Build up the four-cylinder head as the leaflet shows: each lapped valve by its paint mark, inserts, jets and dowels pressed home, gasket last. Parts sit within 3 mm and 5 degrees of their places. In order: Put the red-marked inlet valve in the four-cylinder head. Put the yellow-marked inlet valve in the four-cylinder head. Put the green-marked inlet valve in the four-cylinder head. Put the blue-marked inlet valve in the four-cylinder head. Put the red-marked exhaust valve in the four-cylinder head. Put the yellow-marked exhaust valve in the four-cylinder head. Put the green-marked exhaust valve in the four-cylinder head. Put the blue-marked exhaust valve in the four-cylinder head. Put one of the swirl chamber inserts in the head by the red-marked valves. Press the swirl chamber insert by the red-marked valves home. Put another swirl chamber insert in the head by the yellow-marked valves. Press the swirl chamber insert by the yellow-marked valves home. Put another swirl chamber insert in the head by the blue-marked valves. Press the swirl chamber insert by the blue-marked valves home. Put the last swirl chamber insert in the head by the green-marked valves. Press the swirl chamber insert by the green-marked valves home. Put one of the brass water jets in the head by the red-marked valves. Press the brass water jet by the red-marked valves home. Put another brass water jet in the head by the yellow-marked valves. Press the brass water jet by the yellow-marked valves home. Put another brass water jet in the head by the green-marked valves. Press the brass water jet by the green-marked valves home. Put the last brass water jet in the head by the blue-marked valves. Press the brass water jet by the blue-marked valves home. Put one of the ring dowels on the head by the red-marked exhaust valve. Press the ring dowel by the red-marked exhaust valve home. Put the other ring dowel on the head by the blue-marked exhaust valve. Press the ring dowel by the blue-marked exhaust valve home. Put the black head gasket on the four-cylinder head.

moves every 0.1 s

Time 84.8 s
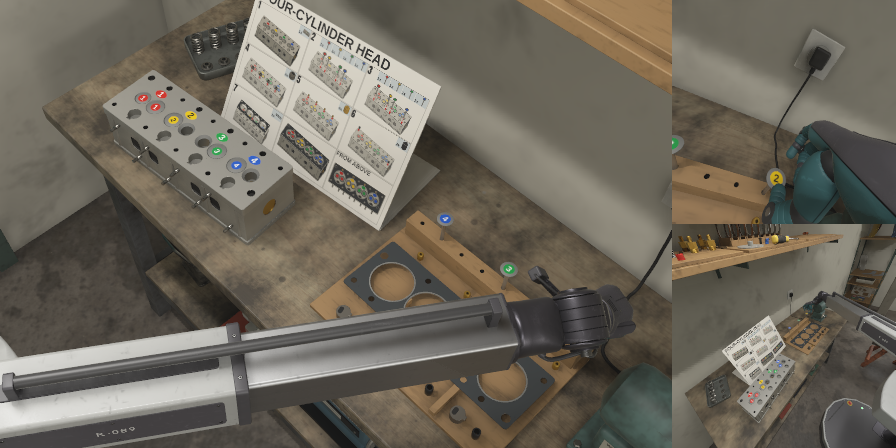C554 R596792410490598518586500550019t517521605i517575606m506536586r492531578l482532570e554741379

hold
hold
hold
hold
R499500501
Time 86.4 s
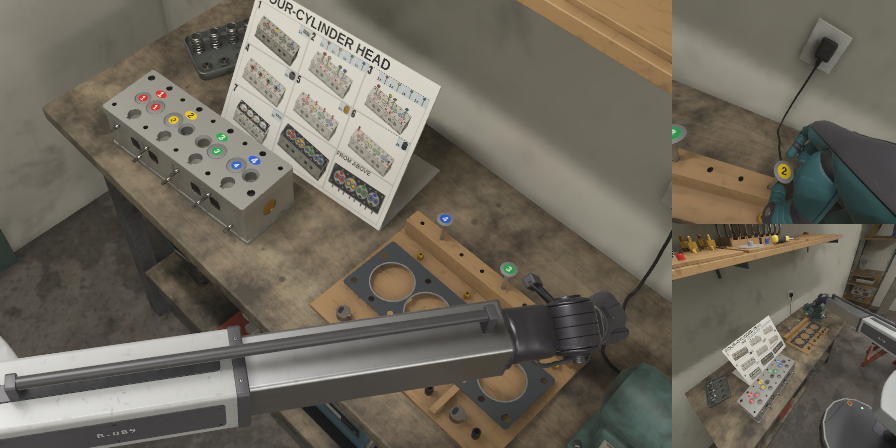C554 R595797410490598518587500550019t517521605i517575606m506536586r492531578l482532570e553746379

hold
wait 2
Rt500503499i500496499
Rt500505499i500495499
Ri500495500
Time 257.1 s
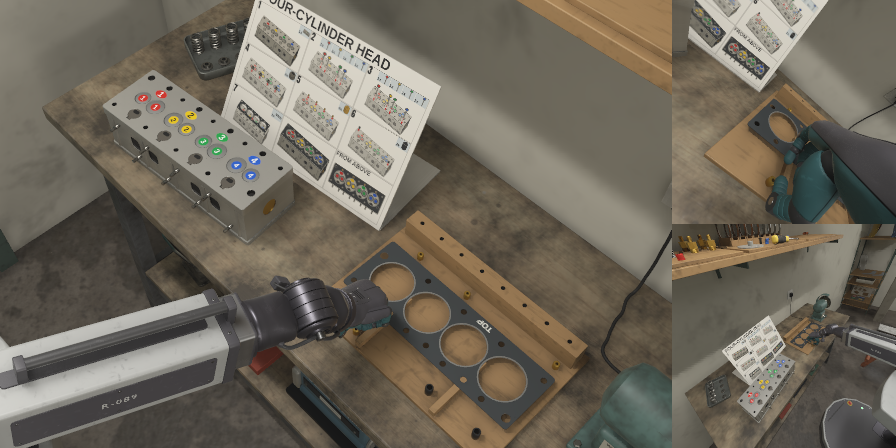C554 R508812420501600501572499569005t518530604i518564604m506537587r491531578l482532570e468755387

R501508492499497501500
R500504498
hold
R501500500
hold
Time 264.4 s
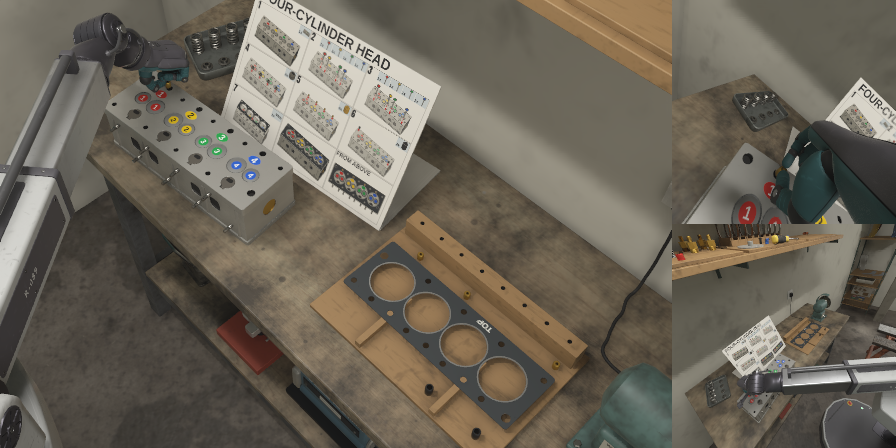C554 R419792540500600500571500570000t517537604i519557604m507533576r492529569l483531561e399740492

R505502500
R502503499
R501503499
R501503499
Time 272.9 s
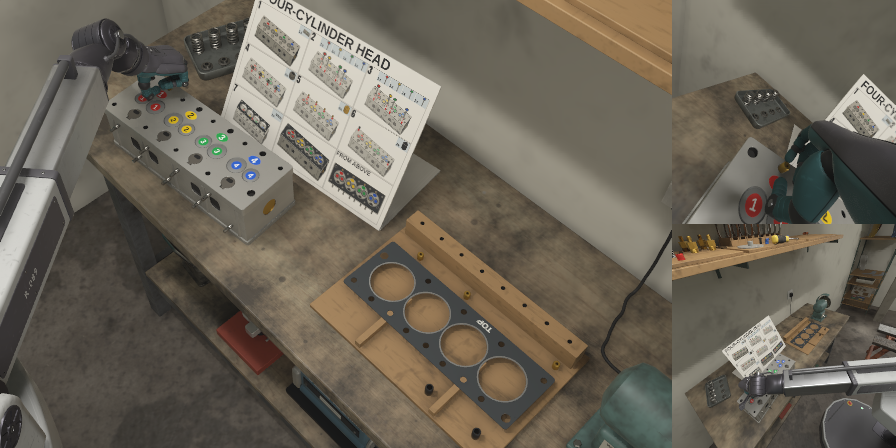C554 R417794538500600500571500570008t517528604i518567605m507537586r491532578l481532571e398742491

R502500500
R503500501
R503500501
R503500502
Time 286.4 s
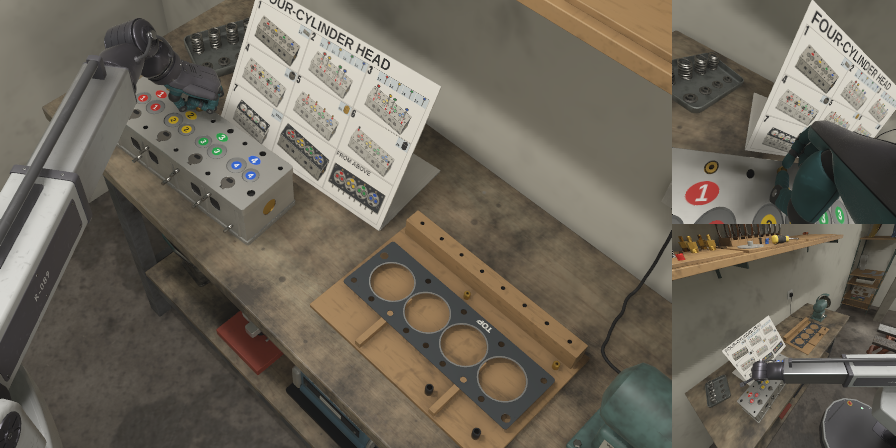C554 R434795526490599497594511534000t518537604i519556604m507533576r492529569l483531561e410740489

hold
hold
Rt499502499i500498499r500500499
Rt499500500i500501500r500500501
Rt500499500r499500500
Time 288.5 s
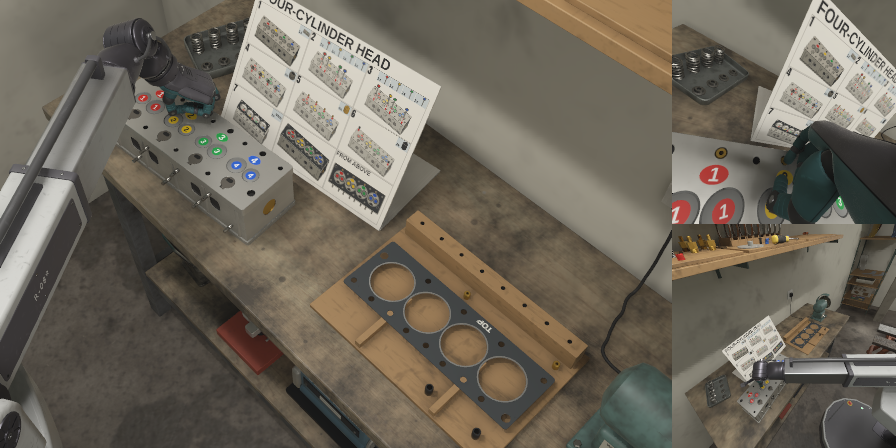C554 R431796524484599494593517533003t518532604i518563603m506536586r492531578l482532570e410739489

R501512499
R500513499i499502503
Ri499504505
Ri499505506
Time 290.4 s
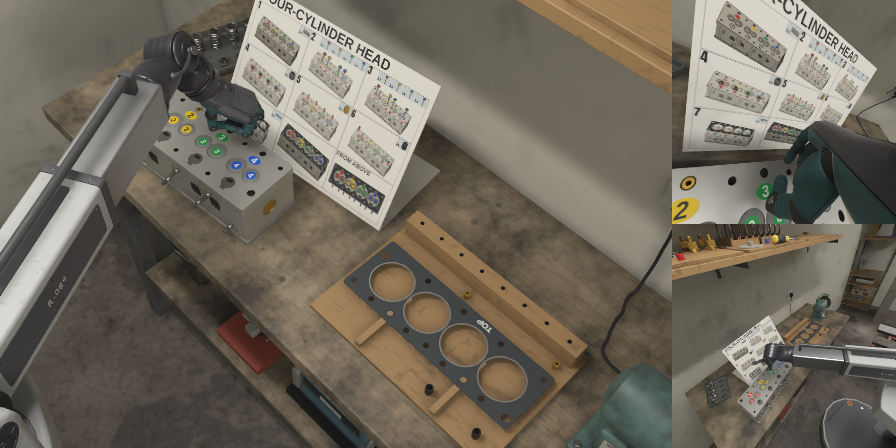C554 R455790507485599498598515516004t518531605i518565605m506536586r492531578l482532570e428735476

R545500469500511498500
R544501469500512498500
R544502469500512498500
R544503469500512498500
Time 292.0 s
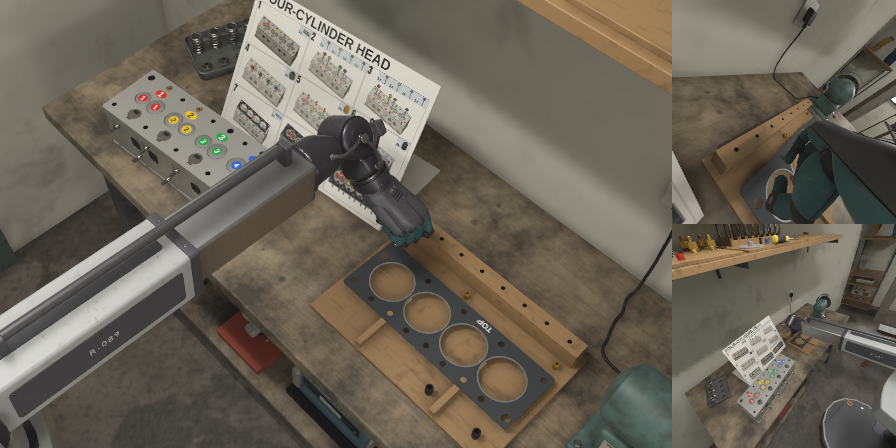C554 R529799455497600502585504447004t518531604i518565605m506536586r492531578l482532570e488745447

R543514471499511498500
R541516471499510498500
R540518472499510498500
R535519476499509499500
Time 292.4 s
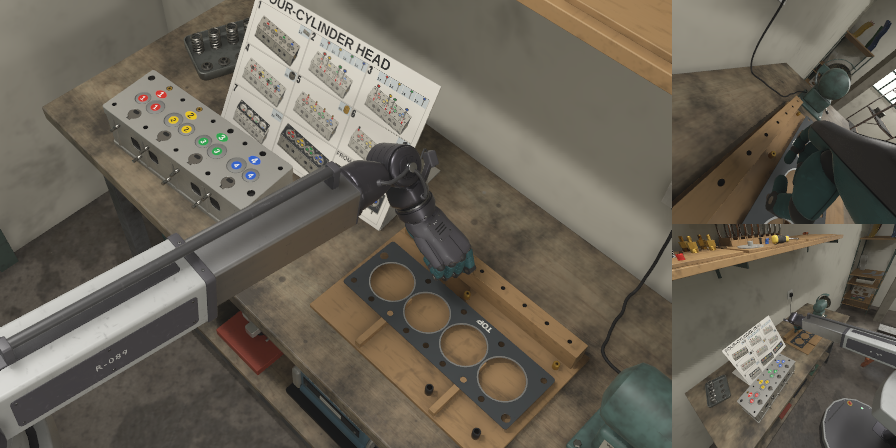C554 R547806442499600501576501435004t518531604i518565605m506536586r492531578l482532570e505751441

R526520482499507499500
R516517488499504499500
R508511495
R503506498500501500500
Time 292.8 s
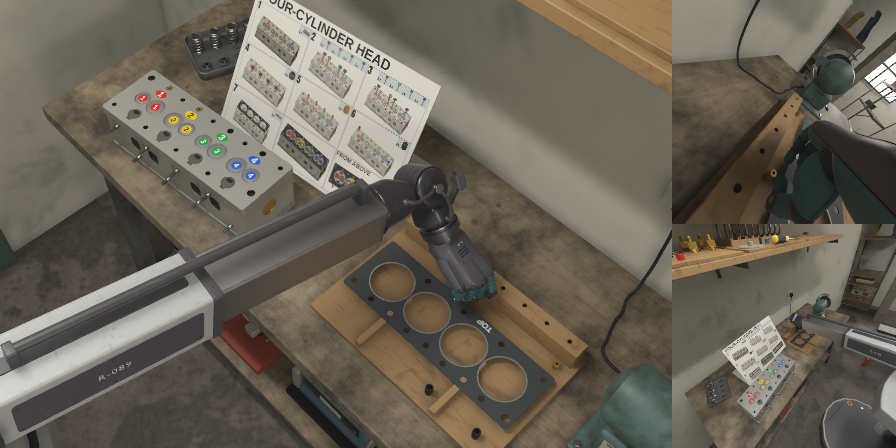C554 R555812437500600500571500430004t518531604i518565605m506536586r492531578l482532570e513758439

hold
hold
hold
hold
hold
R500500500
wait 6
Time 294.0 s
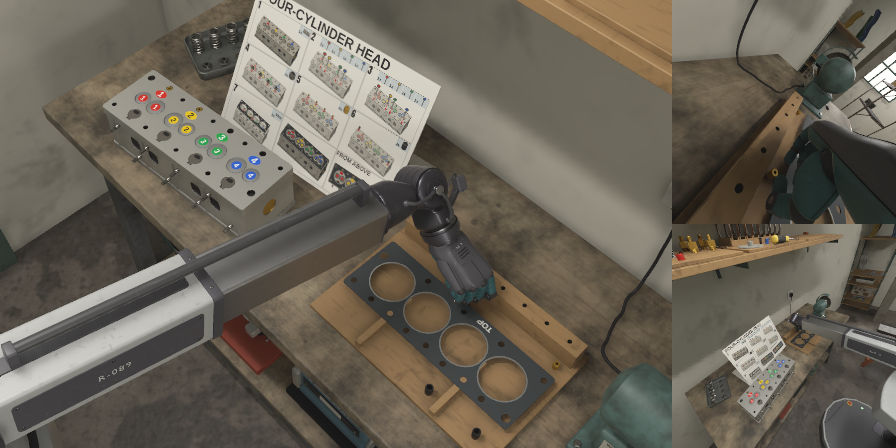C554 R555813437500600500571500429004t518531604i518565605m506536586r492531578l482532570e513758439

R502508500
R503514500
R503513499
R502509499
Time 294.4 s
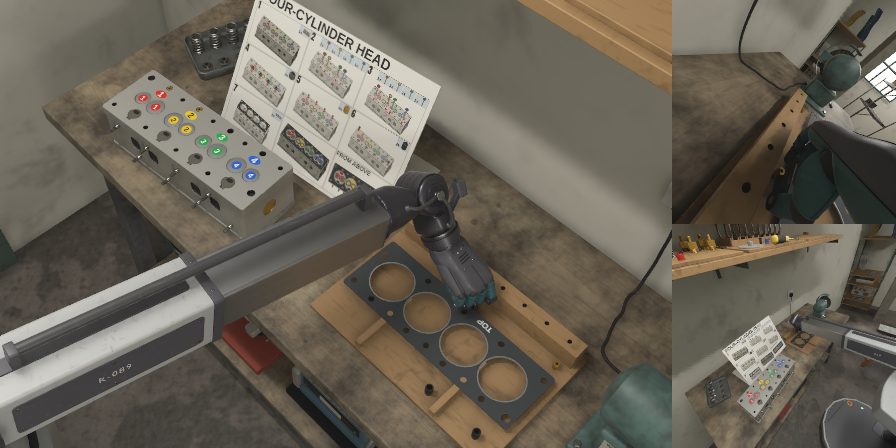C554 R555817437500600500571500429004t518531604i518565605m506536586r492531578l482532570e514762439

hold
hold
hold
Rt500501499i501496499
Rt500502500i501495499
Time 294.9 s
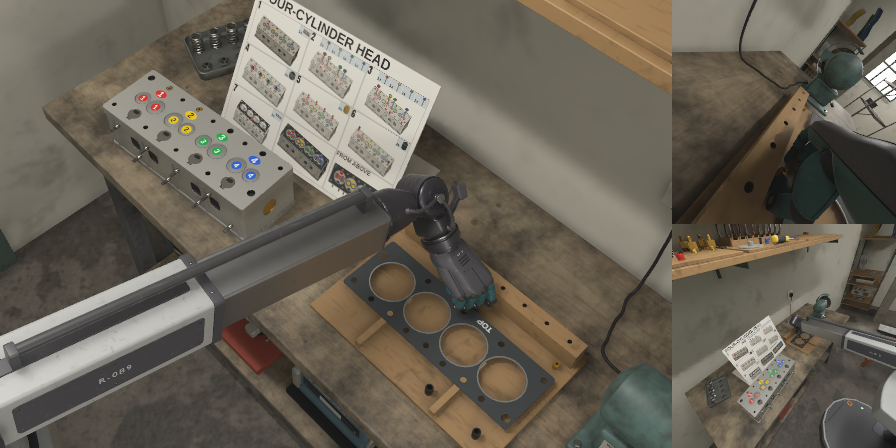C554 R556819437500600500571500429004t518531604i518564605m506536586r492531578l482532570e514763439

Rt500502500i501495499
Rt500503500i501495499
Rt500503500i501495499
Rt500503500i501495499
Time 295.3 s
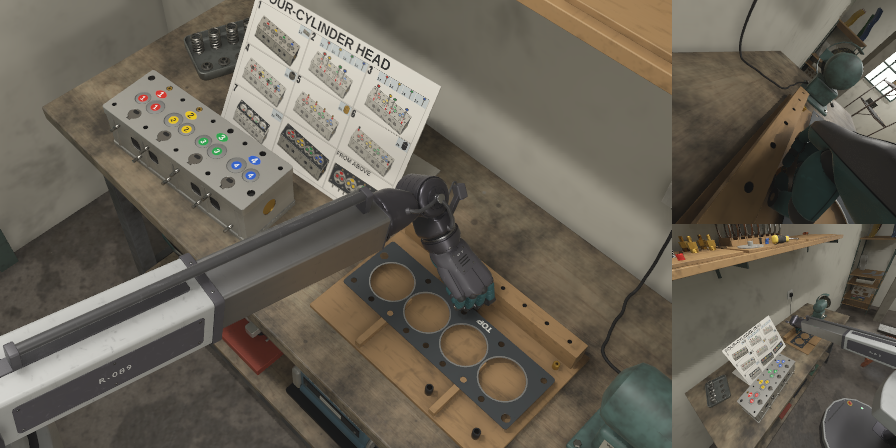C554 R556819437500600500571500429000t518535604i520557604m506536586r492531578l482532570e514763439

Rt500503500i500496499
Rt500500499i500499499
Rt500502498i500497498m500499498r500500497l501500498
Rm500498496r500499496l502499496
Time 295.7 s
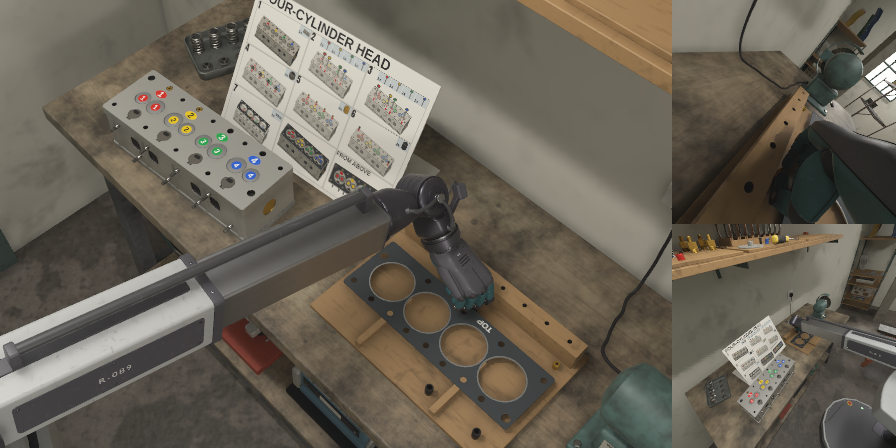C554 R556819437500600500571500429000t518535604i520555603m506536586r492531577l482532570e514763439

Rt500504498m500498496r500499496
Ri501496498m500498496r500499496l501499496
Rm500498496r500499496l501499496
Rm500499496r500499496
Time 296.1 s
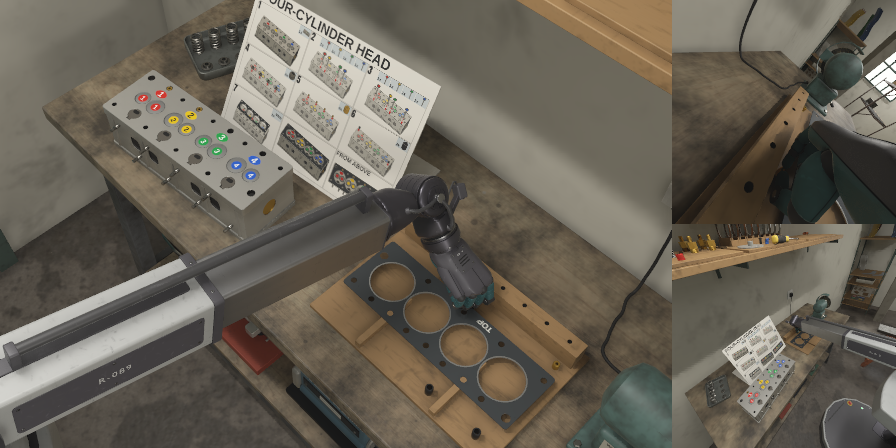C554 R556818437500600500571500429000t518536604i519556604m506533581r492530573l483531565e514763439

Rt500502498m500499496r500499496l501500498
R500497501
R499490502500499500500m500500497r500500497l501501499
R493484508500497500500
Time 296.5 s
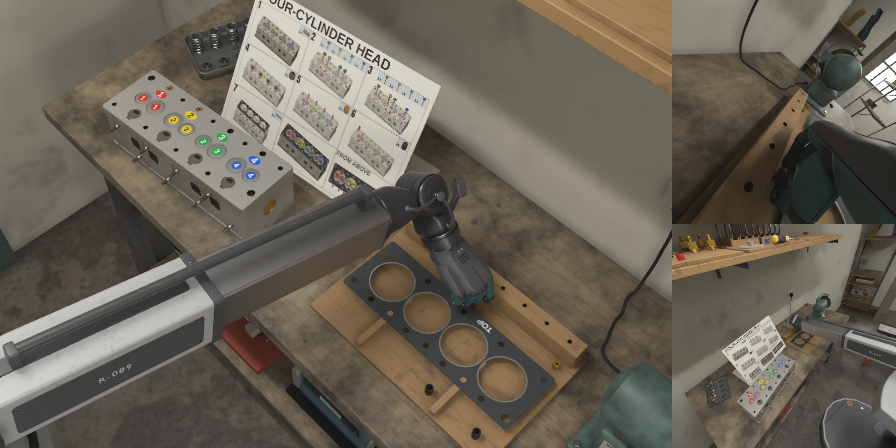C554 R555817437500600500571500430000t518536605i520556604m506533577r492529570l483531562e513761440

R483481518500494500500
R474481527500491500500
R468482532500489500500
R465484535500488500500
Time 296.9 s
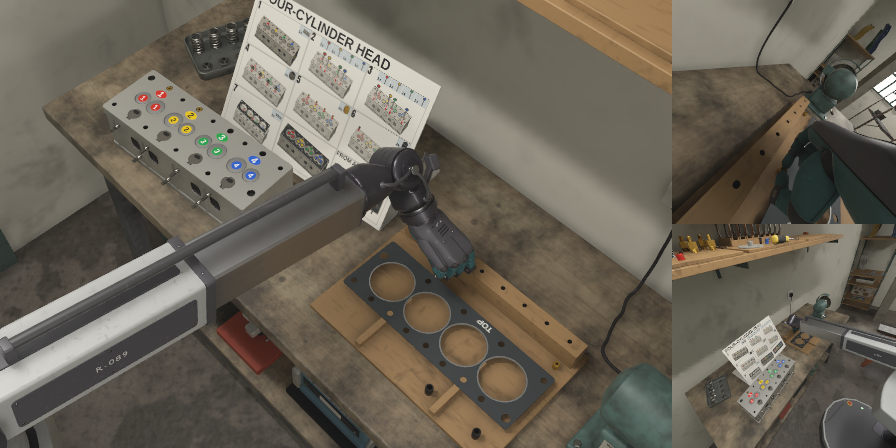C554 R545809448500600500579500439000t518536605i520556604m506533576r492529569l483531561e502754446

R463485535500488500500
R462486535500487500500
R462487534500487500500
R461488533500486501500
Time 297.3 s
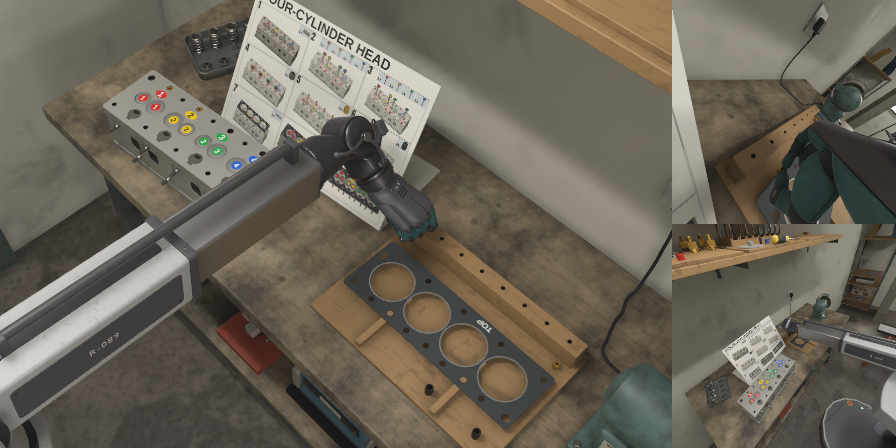C554 R529803463501600499589499455000t518536605i520556604m506533576r492529569l483531561e485749454

R460488532501486501500
R459488532501485501500
R458489531500485500500
R458490530500486500500
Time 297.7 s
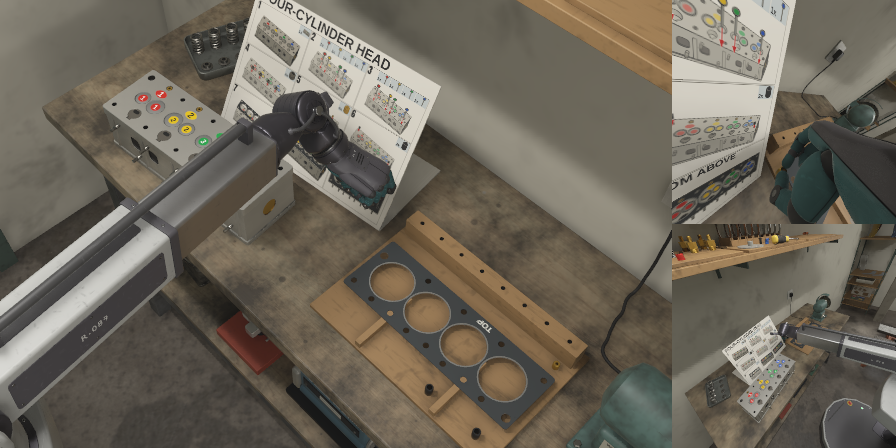C554 R513798476500600500596500473000t518536605i520556604m506533576r492529569l483531561e468745461

R458490530501486501500
R457490529501485501500
R456491528500485501500
R456492527500486501500
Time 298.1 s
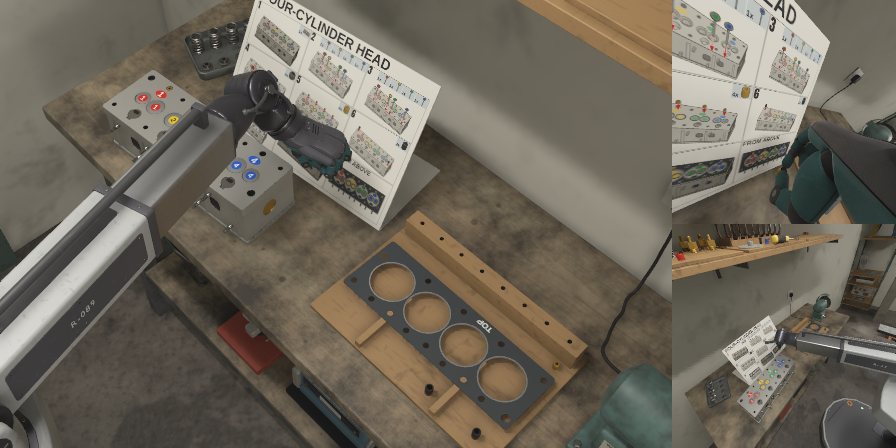C554 R492793490500600499600500497000t518536605i520556604m506533576r492529569l483531561e452741466

R455493527501486501500
R455494526501486500500
R455494525500487500500
R454495524500488501500
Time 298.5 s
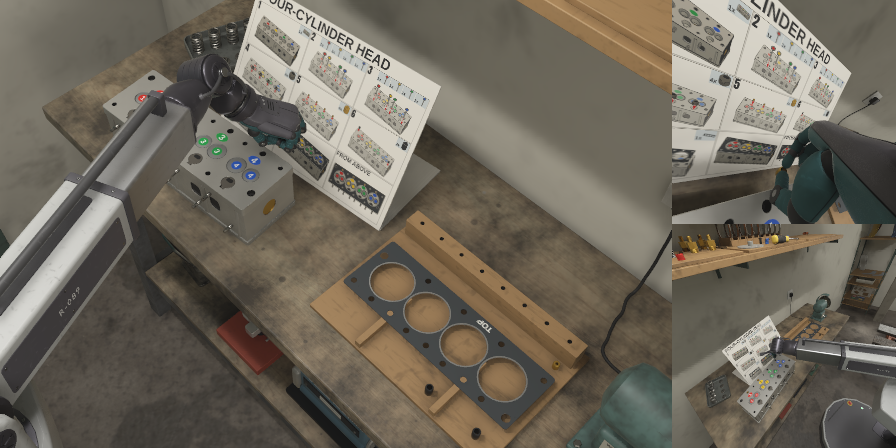C554 R472791502501600500599499517000t518536605i520556604m506533576r492529569l483531561e435739470

R453497523501488501500
R458499519501490501500
R466501515500492501500
R478503510500495501500
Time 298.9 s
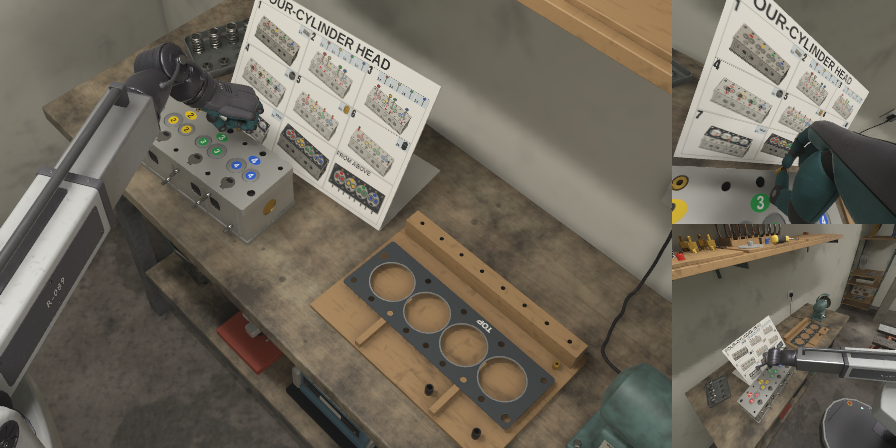C554 R454790510501600500595500531000t518536605i520556604m506533576r492529569l483531561e421738474

R489504505500497501500
R496503502
hold
hold
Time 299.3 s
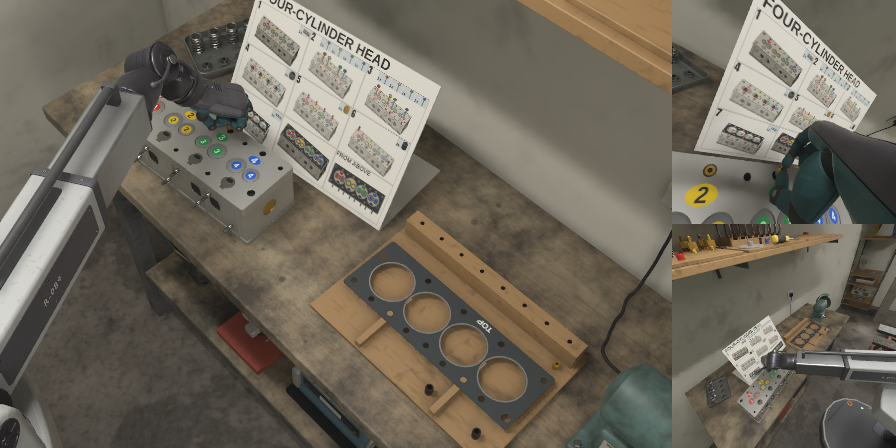C554 R450791512500600500594500534000t518536605i520556604m506533576r492529569l483531561e419739475

hold
hold
hold
R502500499
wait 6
R501501500
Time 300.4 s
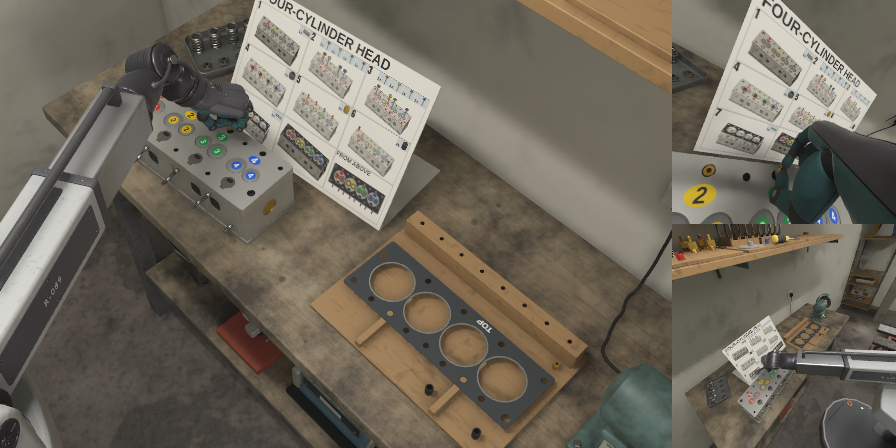C554 R450792512500600500594500534000t518536605i520556604m506533576r492529569l483531561e419739475

R501503500
R501504499
R501504499
R501503499
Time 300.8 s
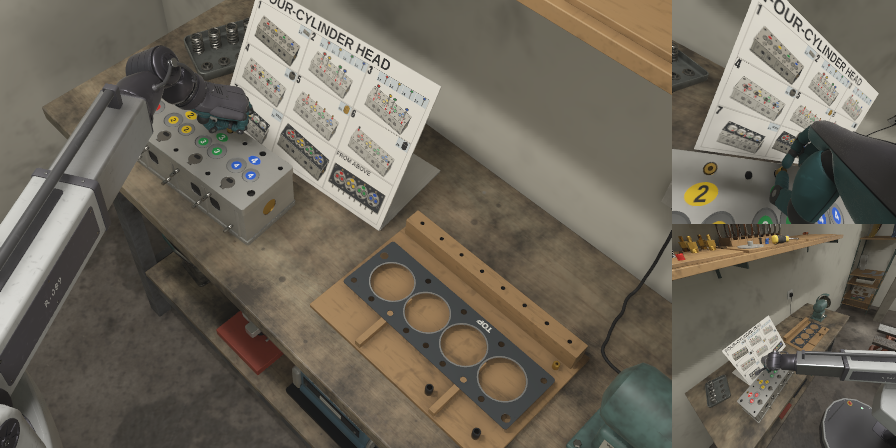C554 R450793512500600500594500534000t518536605i520556604m506533576r492529569l483531561e419740475

R501503500
R501504500
R501504500
hold
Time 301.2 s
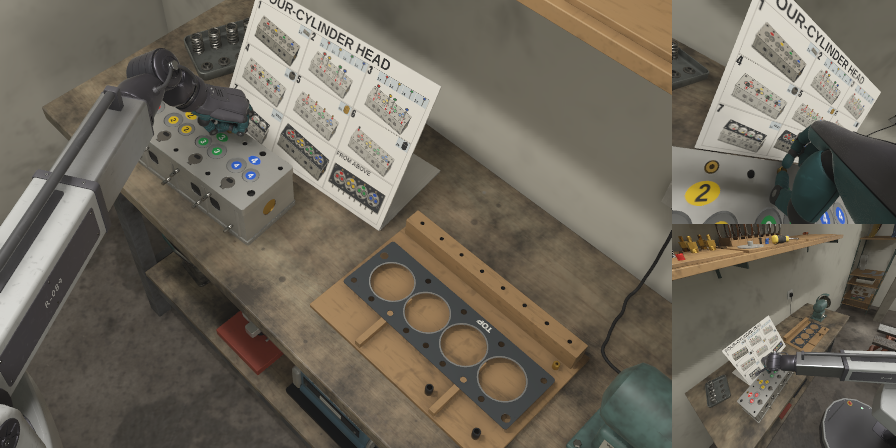C554 R450795512500600500594500534000t518536605i520556604m506533576r492529569l483531561e419742475

hold
R501500499
hold
Ri500497498
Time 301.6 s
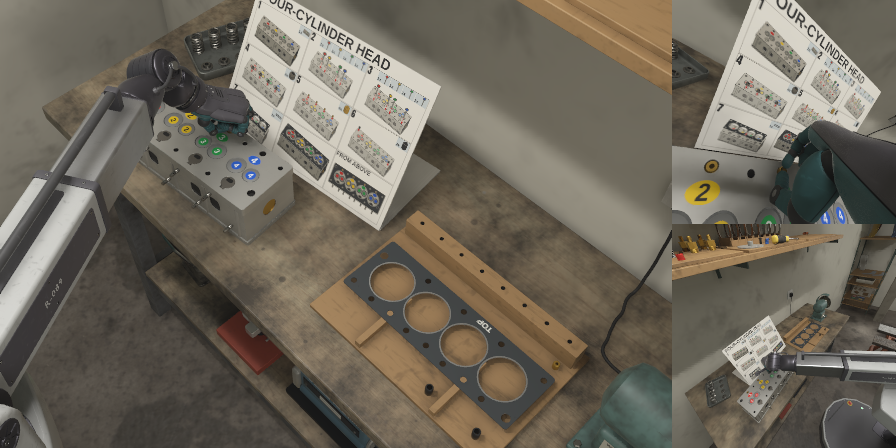C554 R450795512500600500594500534000t518537605i520556604m506533576r492529569l483531561e419742475

Rt500501499i500499499r500500499
Rt500499500i500501500r500500499
Rr499500500
Rt500498500r499500500
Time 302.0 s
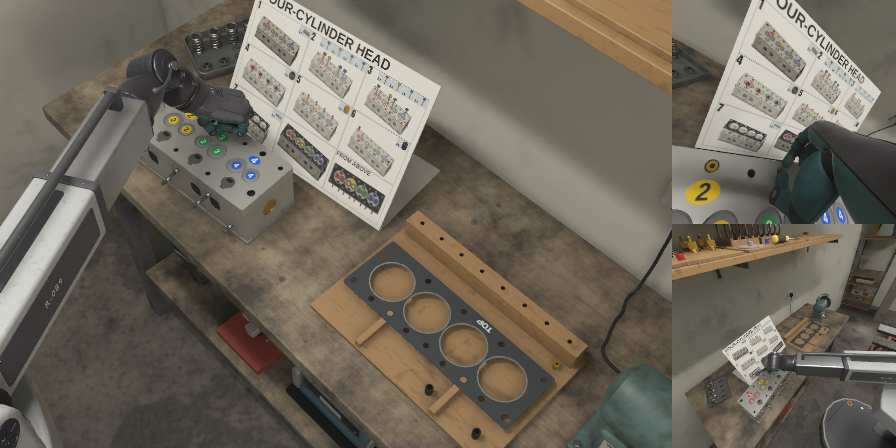C554 R450795512500600500594500534000t518536605i519557604m506533576r492529569l483531561e419742475

Rt500496500i499505501m500501503r500501503l500500502
Rt500494500i499507501m500500506r500500504
Rt500496500m500501506r500500505l500500502
Rt499499499m500501506r499500504l499500502
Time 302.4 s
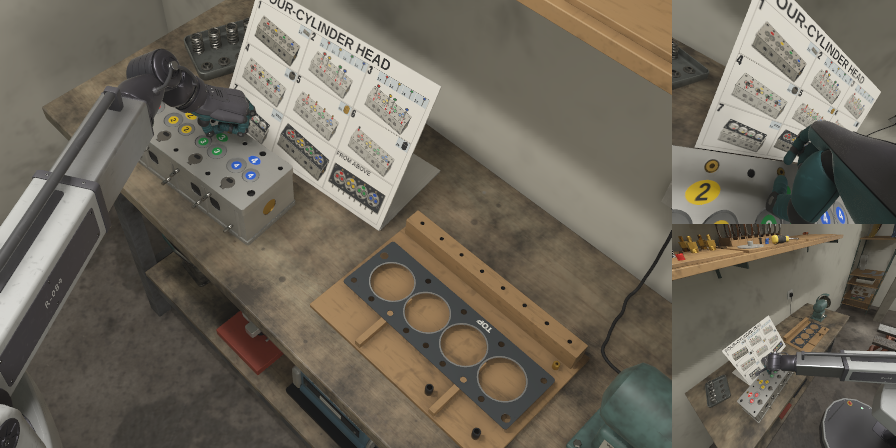C554 R450795512500600500594500534003t518530604i519563605m507534581r492529574l483531563e419742475

Rm500501503r499502504l499501507
R501499500t500501500m500501503
R501496499500500501500m500501503r500501502l500501505
R500492498499500503500
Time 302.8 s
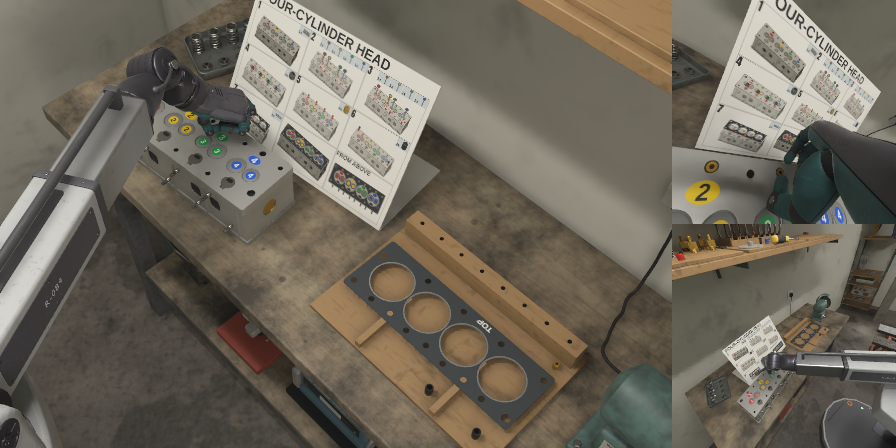C554 R450794512499600500594501534003t517531604i518564605m507535585r491531578l482532569e419741475

R498493497498500506500m500501502
R496497497497500509500m500501501
R496499496497500510500
R497499497497500509500
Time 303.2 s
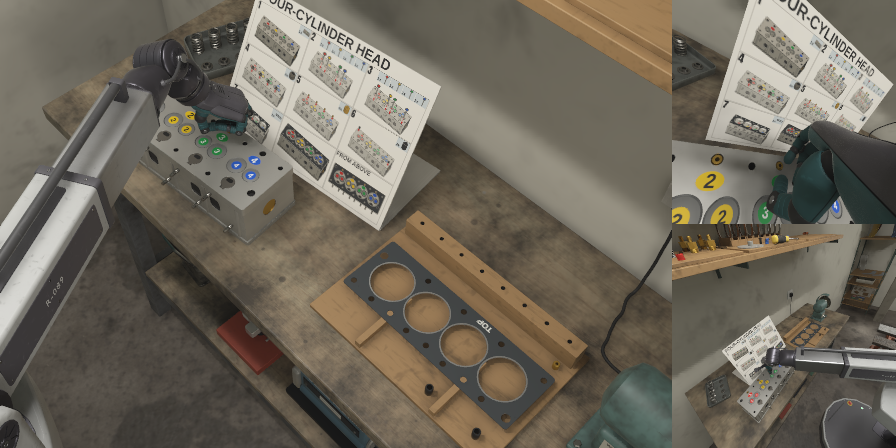C554 R447792510486599496593514533003t518531604i518564605m507536587r491531578l482532570e422737475

R498503498
R500508499
R501511499
R501510499
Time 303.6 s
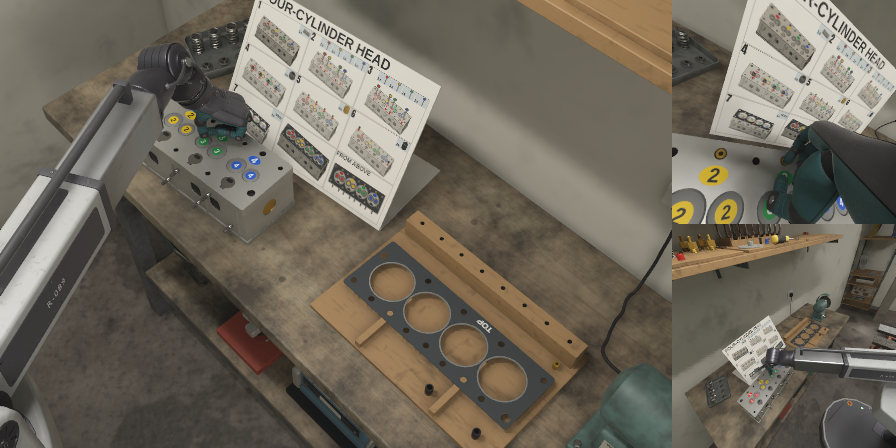C554 R447795510484599495593517533003t518531604i519563604m507536587r491531578l482532570e423739476

R501510499
R500512499i499502502
R500512499
Ri498505505
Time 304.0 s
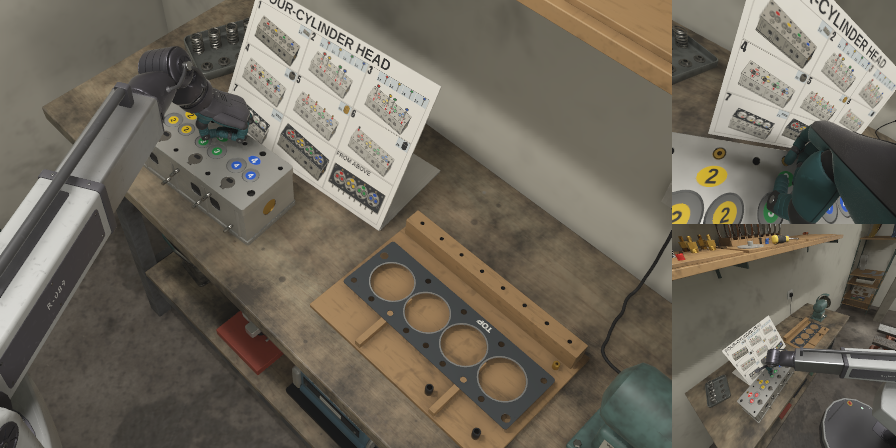C554 R447797510485599495593516533001t517532603i519560600m507536587r491531578l482532570e424741476

Ri498506507
hold
Ri497507508
Ri497509509
R498508499t500499501i497510509
R498501499i497512510
R499493498i497513509
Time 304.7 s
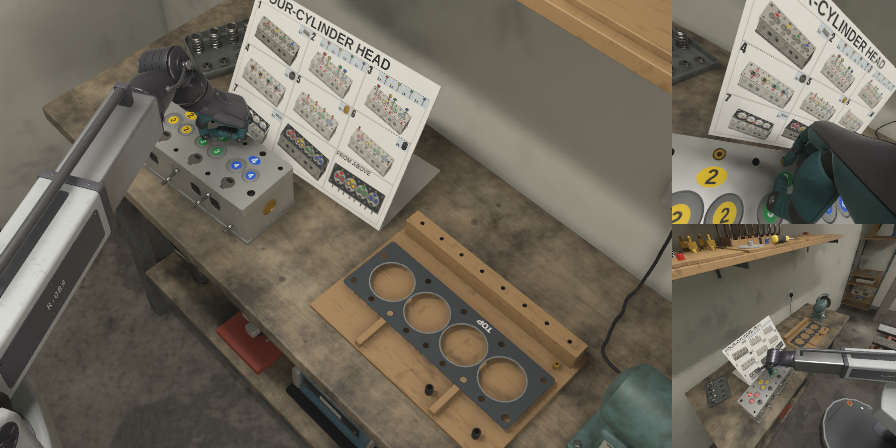C554 R447796510485599495593516533003t518531604i519561603m507536587r491531578l482532570e423740476

R503490496i497512508
R510489492499501501500i498510505
R521491484500503500500i499502500
R531494477500505499500i501494495
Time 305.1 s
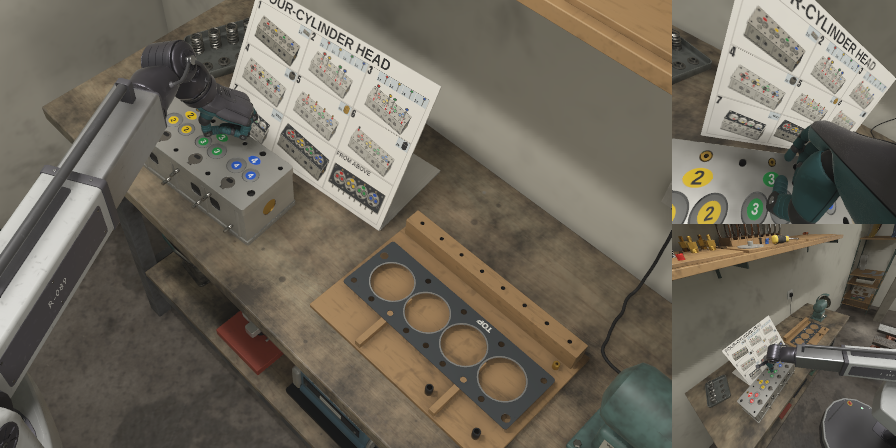C554 R451792507484599495593517531009t518531604i516573611m507536587r491531578l482532570e426736473

R539498472500507499500i502492494
R542500469500508499500
R543501467500508499500i501497498
R543501467500508499500
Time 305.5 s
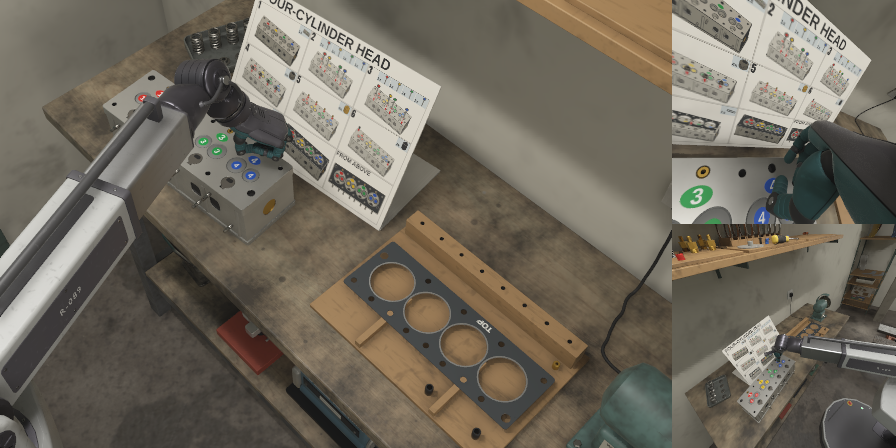C554 R466791496485599497596516523005t518531604i518566605m507536587r491531578l482532570e439736463

R544502467500509498500
R543503468500509498500
R543503468500509498500
R544504468500510498500
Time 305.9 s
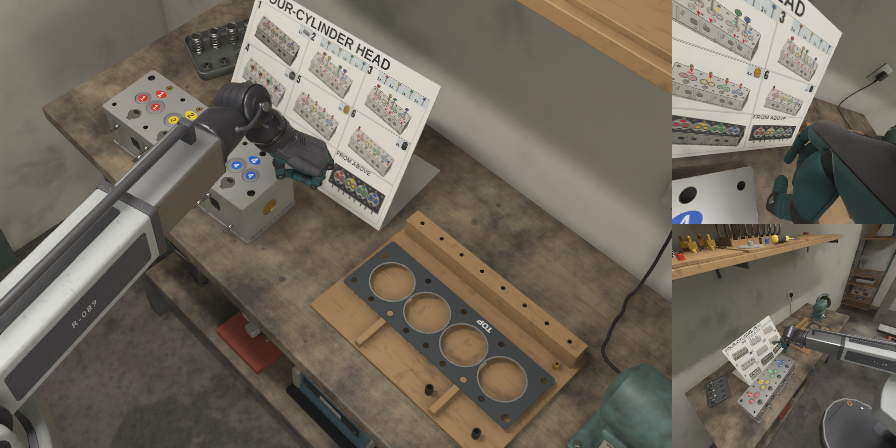C554 R486792480487599499599514508004t517531604i518565605m507536587r491531578l482532570e453737453

R544504468500510498500
R543504468500510498500
R542504468499510498500
R543505468499510498500
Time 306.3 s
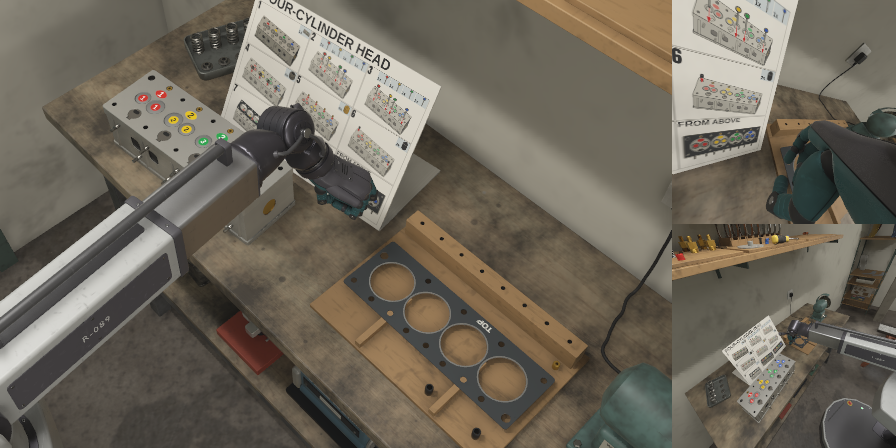C554 R505794466489599501599511493004t517531604i518565605m507536587r491531578l482532570e467739444

R543505468499510498500
R543506467500510497500
R543506467500510497500
R543506468499510498500
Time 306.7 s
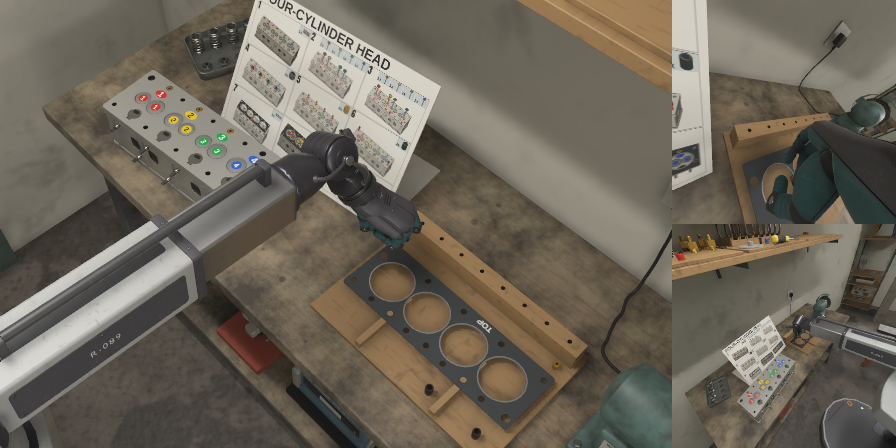C554 R521796454492600502598509481004t517531604i518565605m507536587r491531578l482532570e481742436

R543506468499510498500
R543507468499510498500
R543507468499509498500
R543507468499509498500
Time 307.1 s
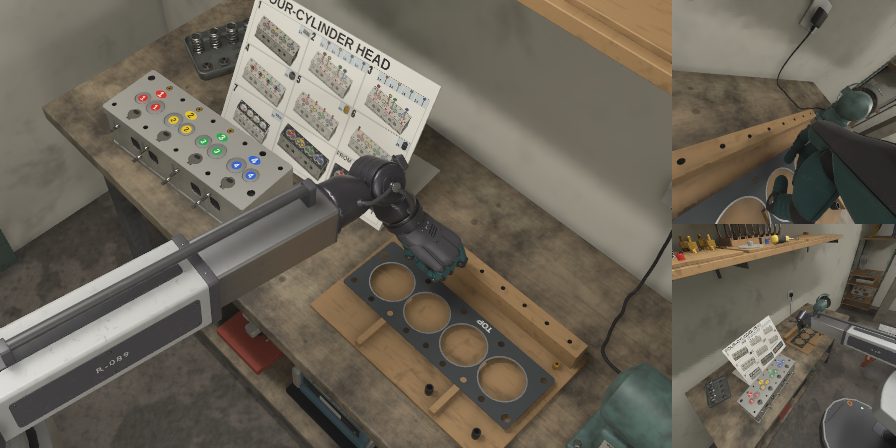C554 R541800439494600502593506465004t517531604i518565605m507536587r491531578l482532570e497745429

R542508468499510498500
R542508468499510498500
R542508468499509498500
R542509469499509498500
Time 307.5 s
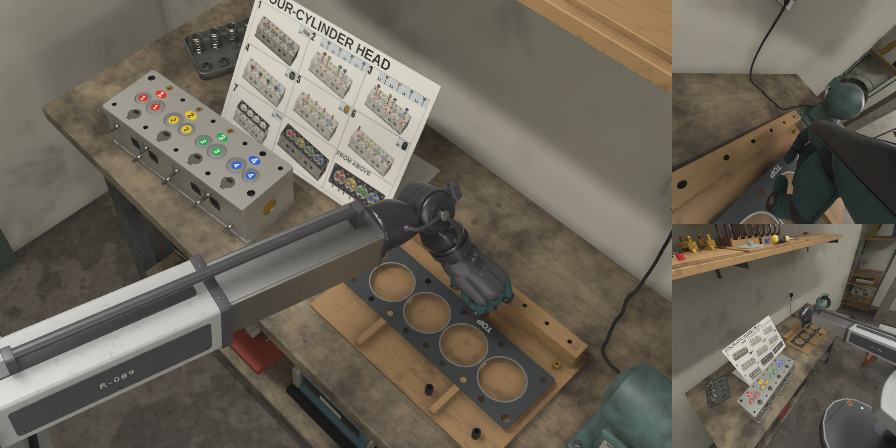C554 R559803425497600502588504452004t517531604i518565605m507536587r491531578l482532570e514748421

R543510469499509498500
R542510469499508498500
R541511469499508498500
R539512471499507499500
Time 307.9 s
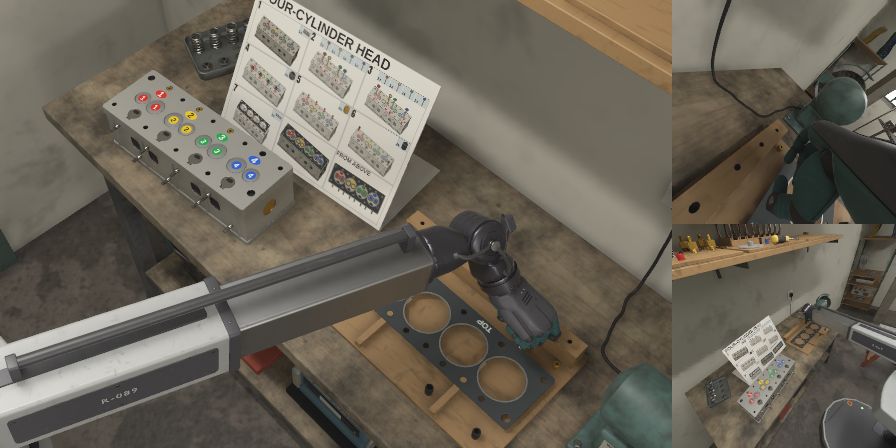C554 R578807411499600501581502441004t517531604i518565605m507536587r491531578l482532570e531753414

R533512476499506499500
R524512482499504499500
R514509489500502499500
R506505496500501499500
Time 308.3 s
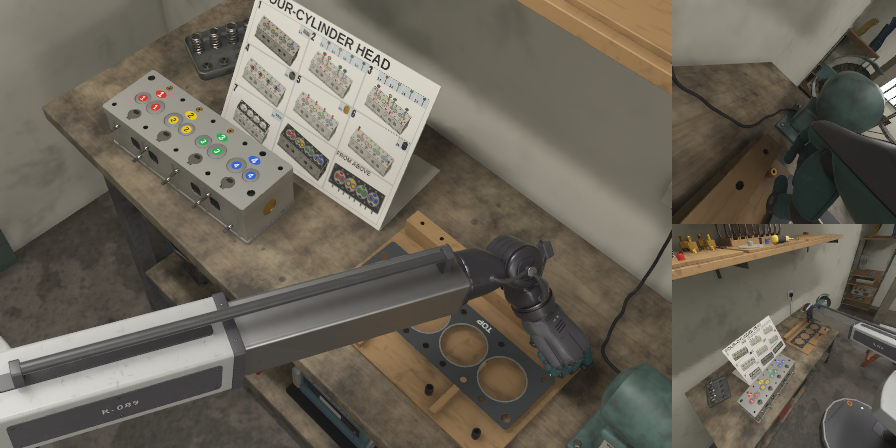C554 R588813403499600500577501436004t517531604i518565605m507536587r491531578l482532570e542758409

R502502499
hold
hold
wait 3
R499501500
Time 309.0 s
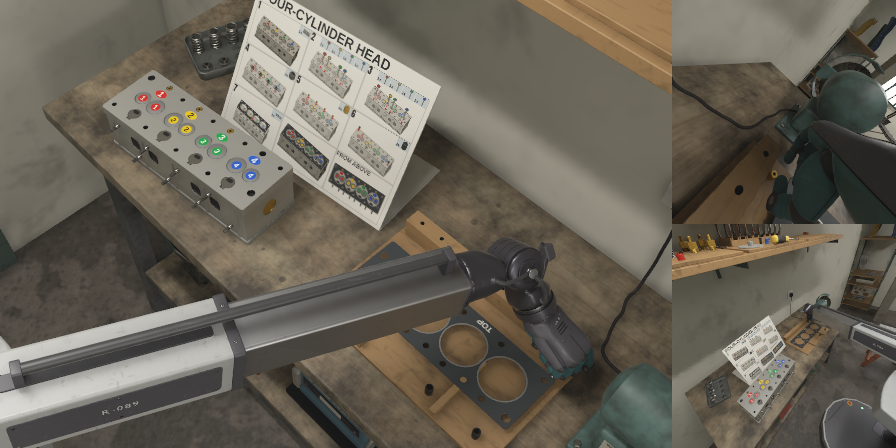C554 R589813403500600500577500436004t517531604i518565605m507536587r491531578l482532570e542758409

hold
hold
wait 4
R502507501
R503514502
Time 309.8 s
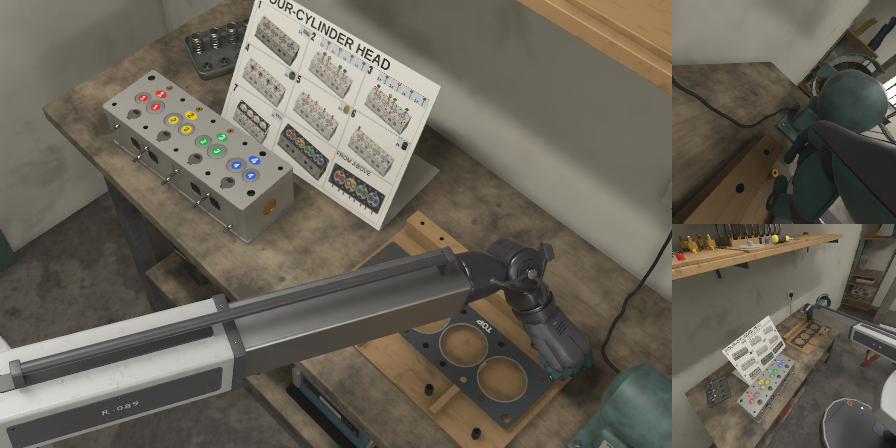C554 R589814403500600500577500436004t517531604i518565605m507536587r491531578l482532570e542759409

R502514501
R501509500
hold
hold
